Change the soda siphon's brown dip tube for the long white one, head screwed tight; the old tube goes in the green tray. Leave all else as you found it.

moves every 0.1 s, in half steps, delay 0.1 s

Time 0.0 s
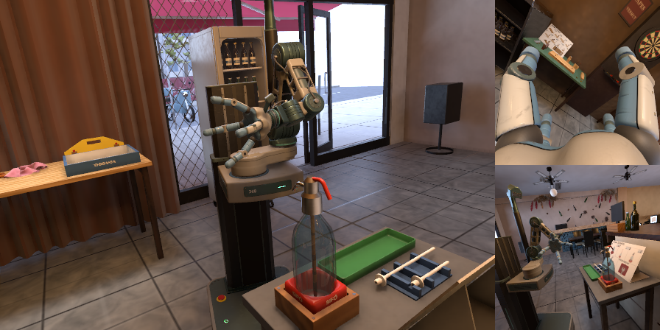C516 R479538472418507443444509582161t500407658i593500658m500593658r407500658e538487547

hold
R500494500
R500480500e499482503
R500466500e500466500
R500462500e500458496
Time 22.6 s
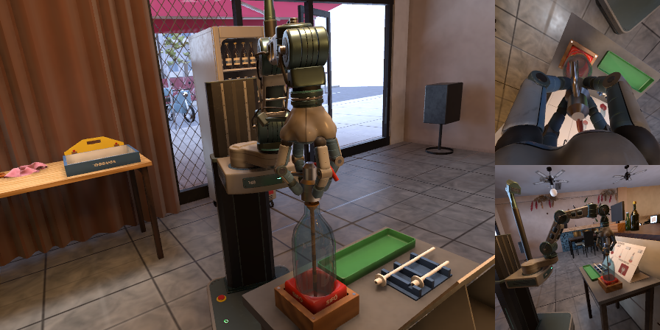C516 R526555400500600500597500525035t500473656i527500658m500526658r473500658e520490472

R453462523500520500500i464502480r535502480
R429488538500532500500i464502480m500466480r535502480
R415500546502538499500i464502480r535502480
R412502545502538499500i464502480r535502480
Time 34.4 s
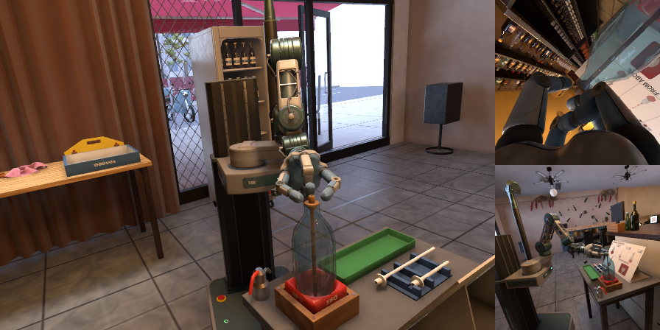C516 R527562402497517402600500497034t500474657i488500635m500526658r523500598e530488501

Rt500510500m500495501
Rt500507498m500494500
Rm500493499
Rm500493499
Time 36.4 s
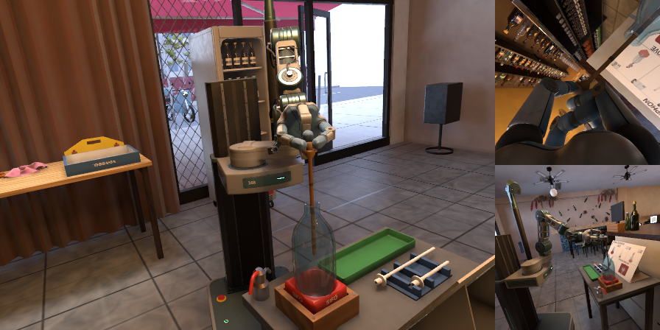C516 R527532402497517402600500497009t500485658i488500635m500513657r523500598e533478522

R500398500
R500400500
R500404500
R497416499
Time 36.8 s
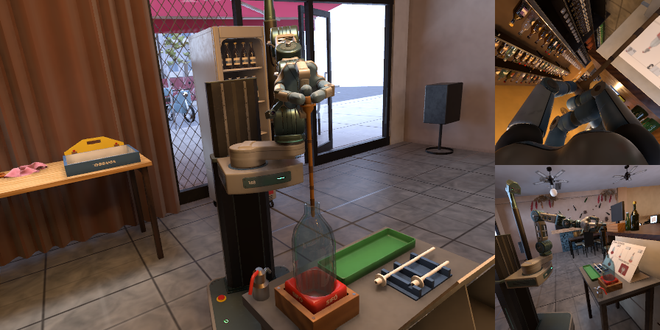C516 R527510402497518402600500497009t500485658i488500635m500513657r523500598e533476533

R500432500
R500460500
hold
hold
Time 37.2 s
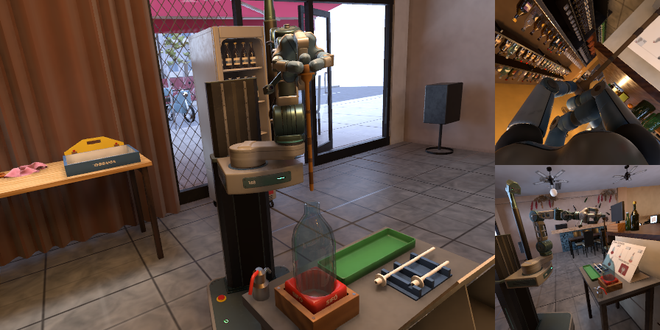C516 R527499402497518402600500497009t500485658i488500635m500513657r523500598e534476537

hold
R507512508507504495500
R516526517513508490500
R523534525520510485500
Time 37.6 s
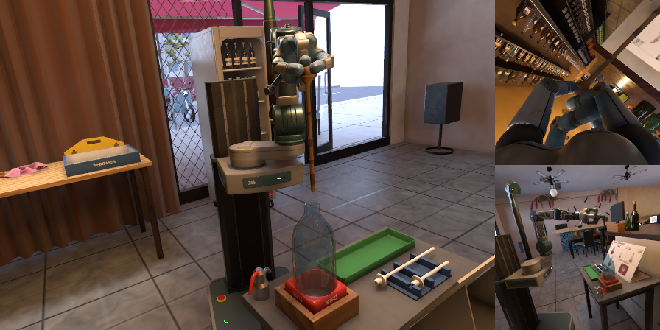C516 R527500403495521402600498495009t500485658i488500635m500513657r523500598e534476538

R525540529524512484500
R525544529527514482500
R527546530529514482500
R528546532528514480500
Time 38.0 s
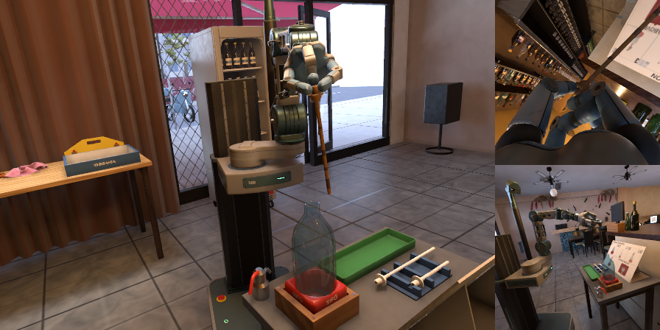C516 R533510409491539408598487485009t500485658i488500635m500513657r523500598e534476540

R525548531527514480500
R527548530527514482500
R527548530529514482500
R525548531528514480500
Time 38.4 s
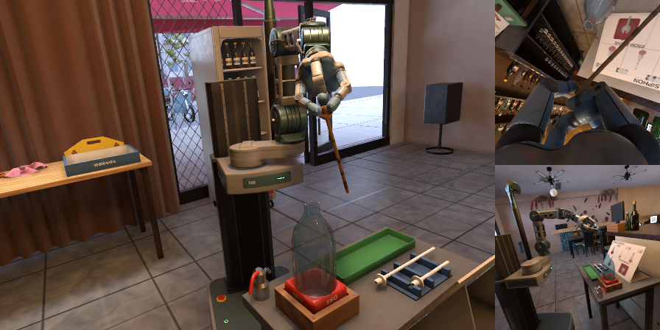C516 R539521416488558419593478471009t500485658i488500635m500513657r523500598e535476539

R525550529528514480500
R523556525529514482500
R520562522529514482500
R516568519528514480500
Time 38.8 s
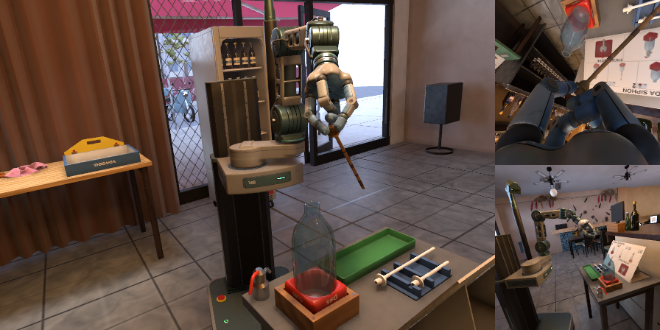C516 R544533423490575434586473456009t500485658i488500635m500513657r523500598e536476536

R516576517528514480500e510508466
R512584514528512480500
R510590513527512480500
R505596507527514480500
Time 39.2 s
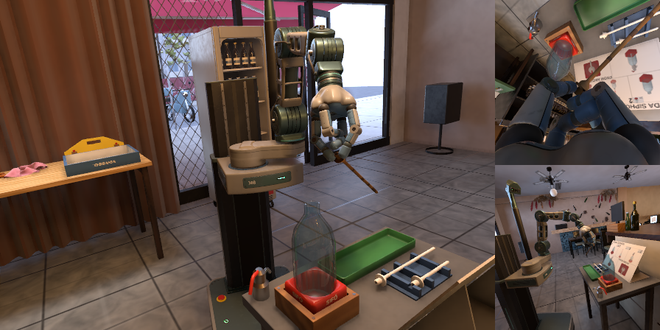C516 R547550427496588452576472442009t500485658i488500635m500513657r523500598e538478529

R503600503529514482500
R503602503527512482500
R503604503527512480500
R502604504526512479500
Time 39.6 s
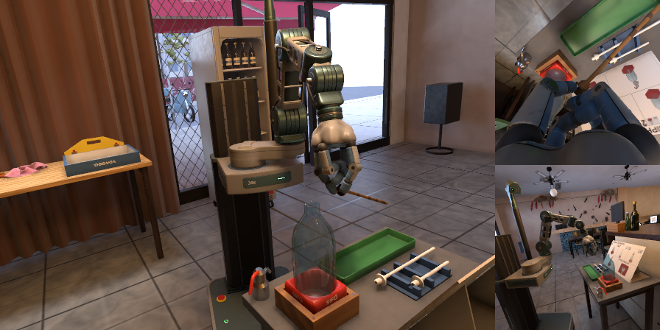C516 R548572428504596471566476429009t500485658i488500635m500513657r523500598e537480515

R501602502527512480500
R503602503525514481500
R503602503523512482500e482548419
R501594502519510484500
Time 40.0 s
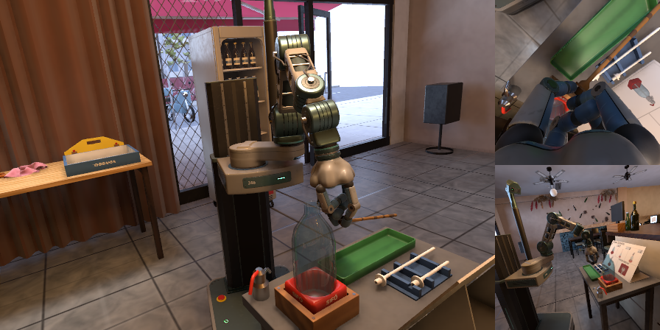C516 R550594430515598489555482419009t500485658i488500635m500513657r523500598e534487497

R499584503513506488500
R500568500506504493500
R500552500
R500528500
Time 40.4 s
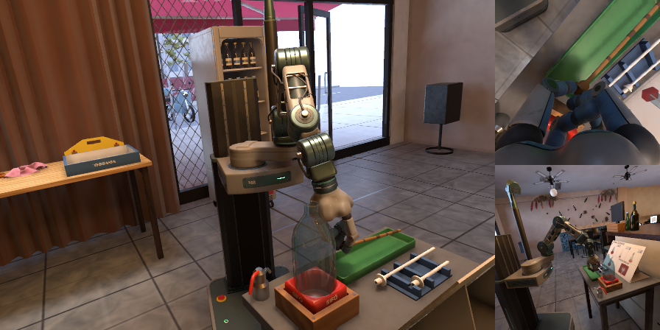C516 R550611430522598497550486415009t500485658i488500635m500513657r523500598e531496484

R498508501500500500500
R500500500
hold
R500504500
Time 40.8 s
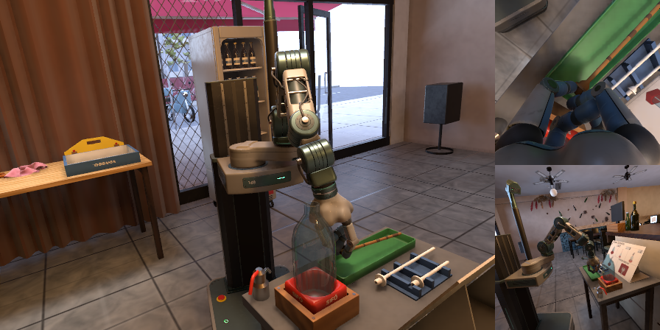C516 R550614430522598497550486415009t500485658i488500635m500513657r523500598e531498482

R499520498
R498540496
R500544494500498500500
R500536496
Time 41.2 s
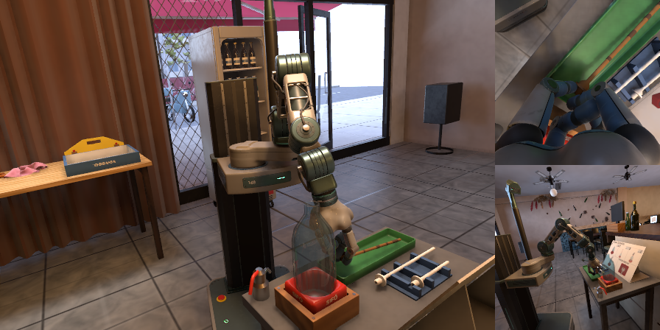C516 R550619430522598497551486415009t500485658i488500635m500513657r523500598e531501479

R499526498
R500518500
R500510500
hold
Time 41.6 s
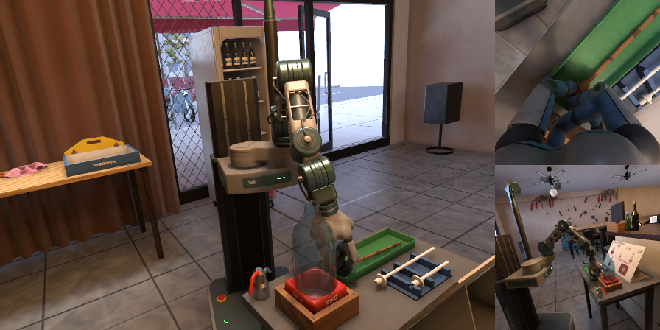C516 R550625429522598497551486415009t500485658i488500635m500513657r523500598e531505476

hold
Rt500491500m500505500
Rt500493499
Rt500493498m500505500
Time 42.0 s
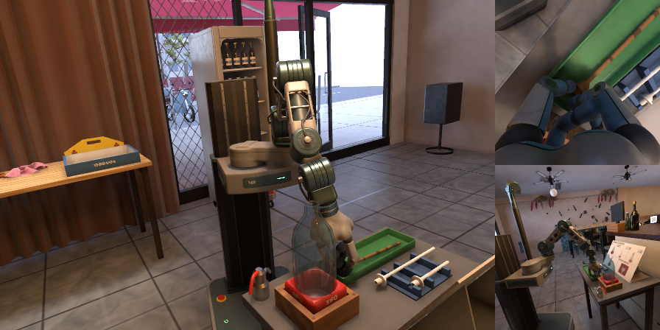C516 R550625429522598497551486415014t500481658i488500635m500514657r523500598e531505476

Rt500495499m500505499
Rt500498500m500505500
Rt500501501m500504501
hold
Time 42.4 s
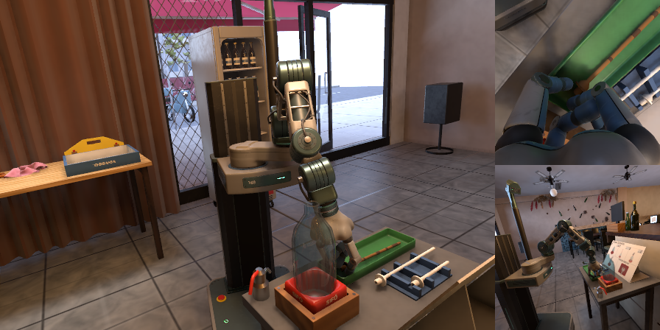C516 R550625429522598497551486415026t500476657i488500635m500521657r523500598e531505476

hold
hold
hold
R500470500
R502440495
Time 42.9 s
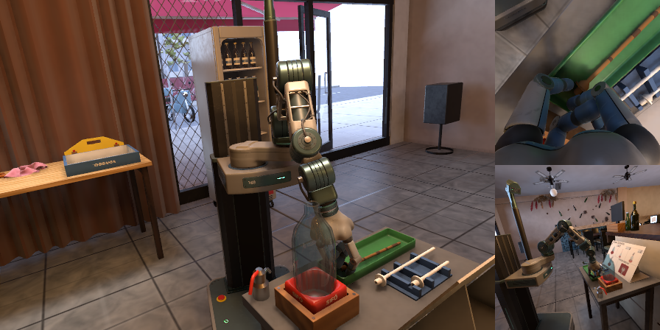C516 R550624429522598497551486415026t500478658i488500635m500522658r523500598e531505476

R521436476503500501500
R539450454508500503500
R552478438511500506500e529536464
R553502435511500506500
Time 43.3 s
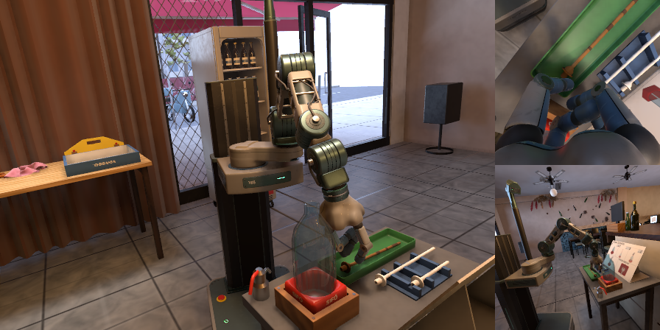C516 R555612422520598500551490415026t500478657i488500635m500522658r523500598e533501477

R547512446508500503500
R535510458505502502500
R519504477
R508502493500500500500
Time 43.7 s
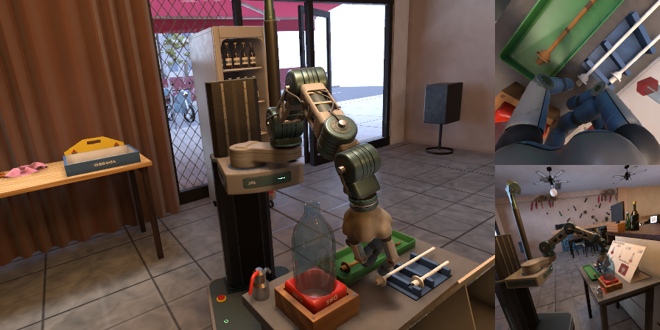C516 R564614412516598506551497414026t500478657i488500635m500522658r523500598e538511468

hold
hold
hold
hold
R502518499
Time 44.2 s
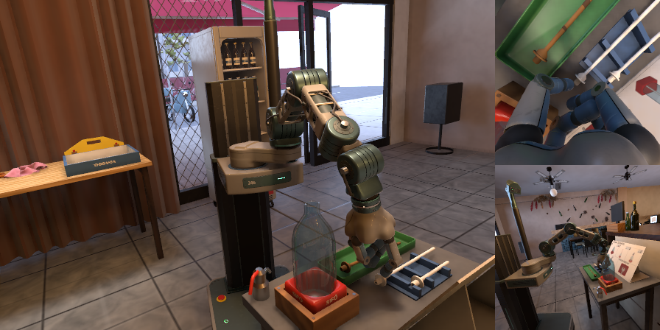C516 R565614412517598506551497414026t500478657i488500635m500522658r523500598e538512467

R504536500501500502500
R505540502
R503534503
R503526501502500499500
